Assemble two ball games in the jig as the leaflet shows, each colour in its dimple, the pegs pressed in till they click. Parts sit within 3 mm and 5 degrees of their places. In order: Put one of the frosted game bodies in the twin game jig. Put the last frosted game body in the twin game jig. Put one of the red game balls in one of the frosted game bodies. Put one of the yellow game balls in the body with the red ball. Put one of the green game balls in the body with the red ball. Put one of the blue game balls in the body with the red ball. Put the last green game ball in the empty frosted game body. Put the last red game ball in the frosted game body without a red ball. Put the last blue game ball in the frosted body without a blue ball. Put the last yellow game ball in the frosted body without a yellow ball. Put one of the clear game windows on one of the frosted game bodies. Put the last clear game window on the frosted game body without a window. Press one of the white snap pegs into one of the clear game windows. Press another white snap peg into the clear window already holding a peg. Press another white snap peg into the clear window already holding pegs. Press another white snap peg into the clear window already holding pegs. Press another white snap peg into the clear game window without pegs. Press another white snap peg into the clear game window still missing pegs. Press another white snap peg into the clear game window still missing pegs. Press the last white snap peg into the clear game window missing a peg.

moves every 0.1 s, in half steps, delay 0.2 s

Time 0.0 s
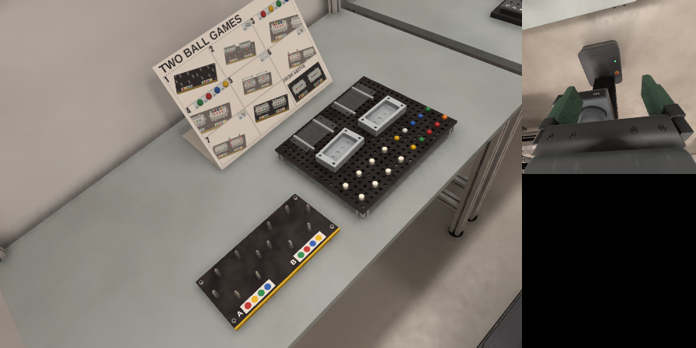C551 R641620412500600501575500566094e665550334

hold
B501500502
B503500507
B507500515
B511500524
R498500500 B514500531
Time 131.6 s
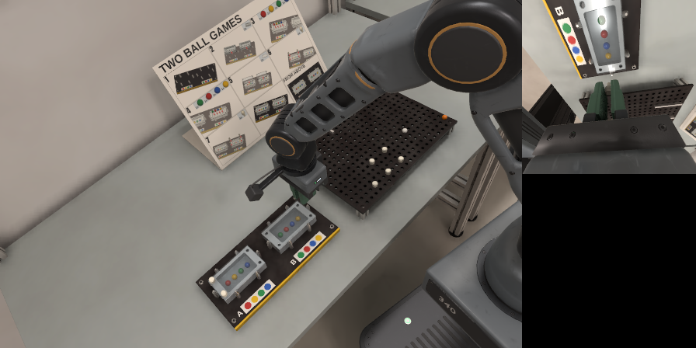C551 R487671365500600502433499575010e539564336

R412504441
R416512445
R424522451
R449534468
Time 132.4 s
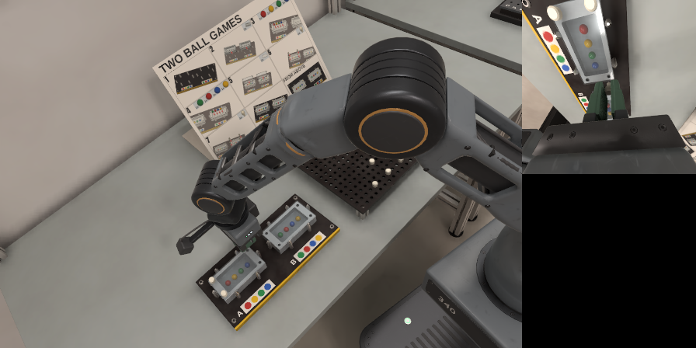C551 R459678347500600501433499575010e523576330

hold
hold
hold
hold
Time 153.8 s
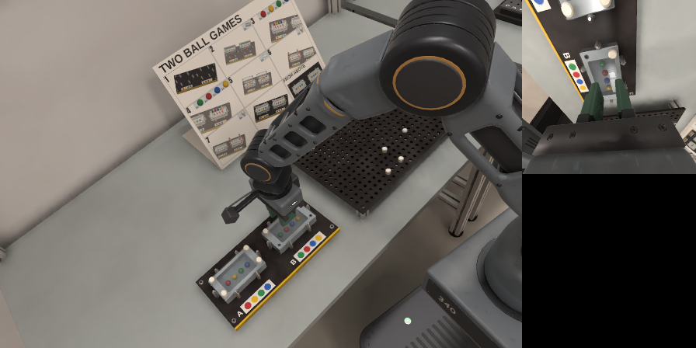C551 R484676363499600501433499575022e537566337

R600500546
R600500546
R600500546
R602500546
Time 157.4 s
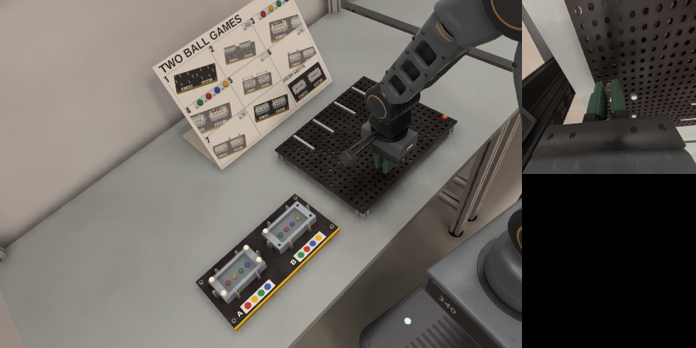C551 R533674384500600502434499575010e562556343

R412494445
R412500445
R414502443
R412502443
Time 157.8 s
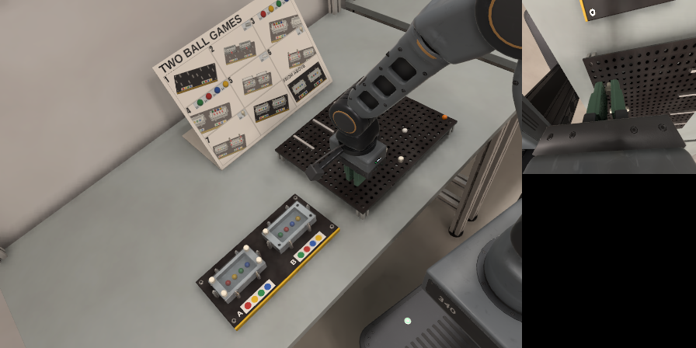C551 R515671373501600502433499575010e555556338

R412502443
R412502445
R412502445
R412504445
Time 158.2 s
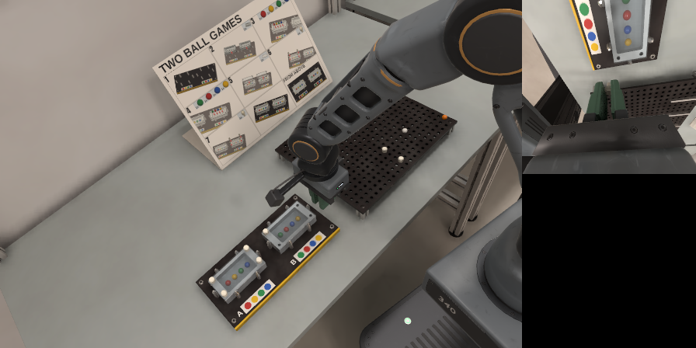C551 R497671361500600502433499575010e546559334

R416514447
R424524453
R449534470
R477538485
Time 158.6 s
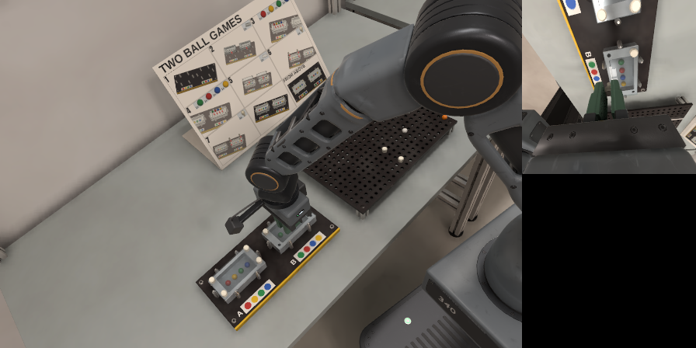C551 R479674350500600501433499575010e536565331

R494526496
R498510500
hold
hold
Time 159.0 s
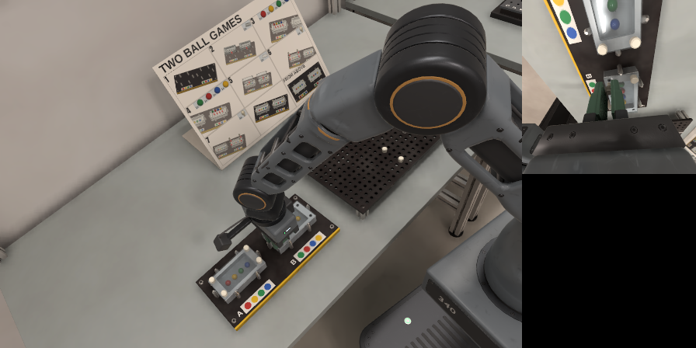C551 R476679348500600501433499575010e531568331

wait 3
R500502500
R498504500
R498508500
R500512500
R502514500
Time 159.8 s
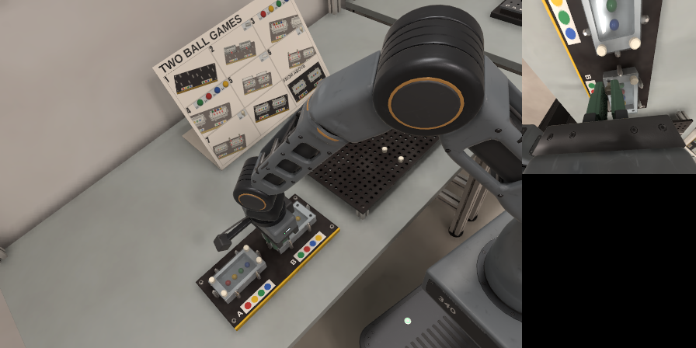C551 R475680348500600501434499575010e531569331

R502516500
R502518500
R502518500
R502518500
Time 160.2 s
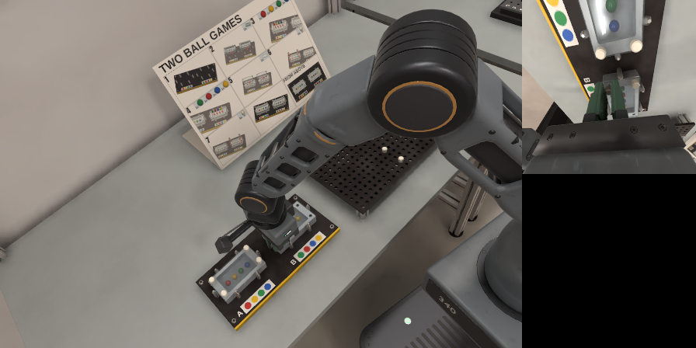C551 R475682348499600501433499575010e529570332

R502518500
hold
hold
R502506500
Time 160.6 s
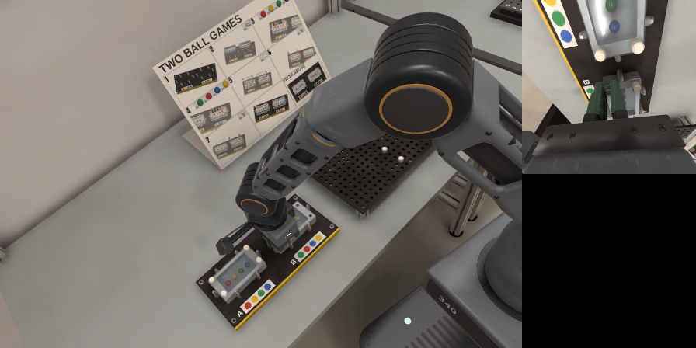C551 R475683348499600501433499575010e529571332

R502498498
R502496498
hold
R500498500
hold
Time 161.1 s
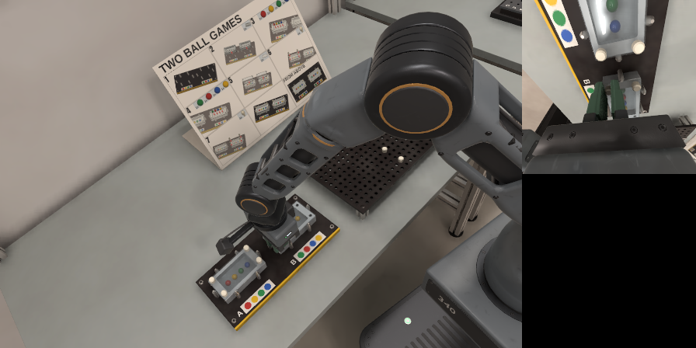C551 R476683348500600501433499575010e529570332

R500498500500500500514
R500498500500500500512
hold
hold
hold
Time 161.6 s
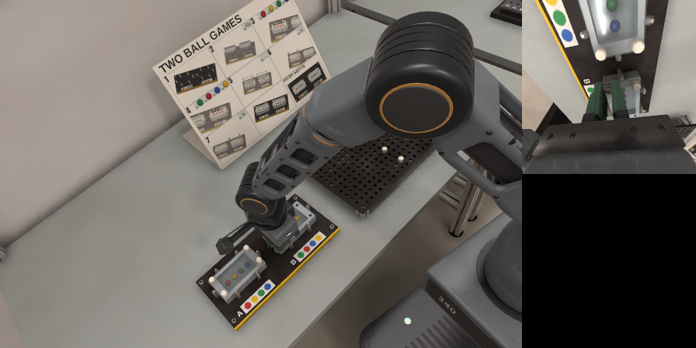C551 R476683348500600501433499575021e529570332

hold
R502498500
R506482506
R515466513
R539466535
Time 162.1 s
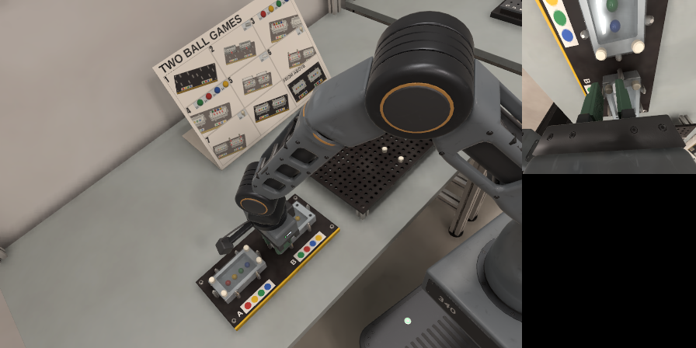C551 R476682348500600501433499575022e530569331

R562478554
R575490567
R579496569
R581500569
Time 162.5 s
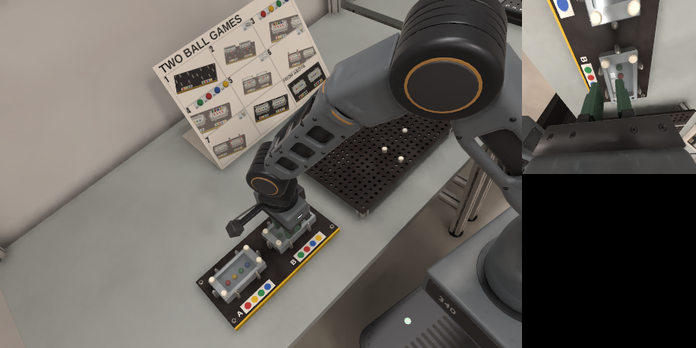C551 R486676357499600501433499575022e539564335

R581500569
R581500571
R579500571
R579500571
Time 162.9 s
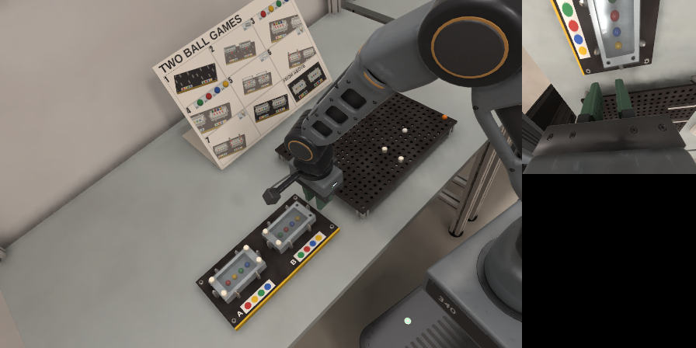C551 R503676372499600501433499575022e548561341

R581500569
R581500571
R579500571
R577504569
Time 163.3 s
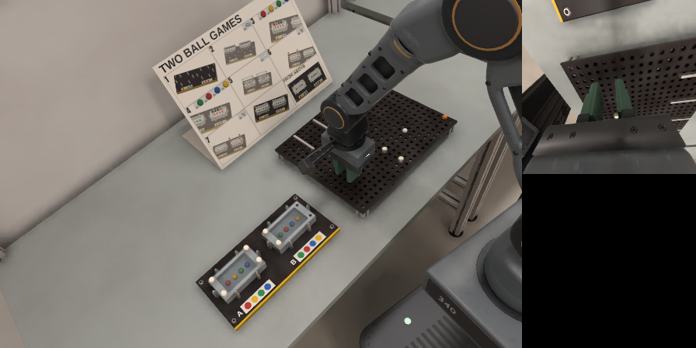C551 R520676387499600501433499575022e555560348

R570508563
R552516546
R531522529
R515518513
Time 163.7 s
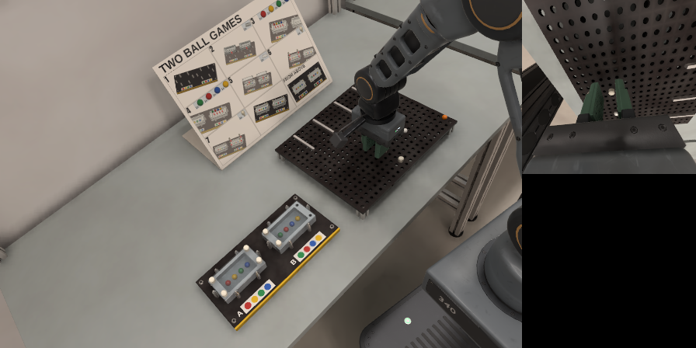C551 R536677401500600501433499575022e561562354

hold
R500500500
hold
hold
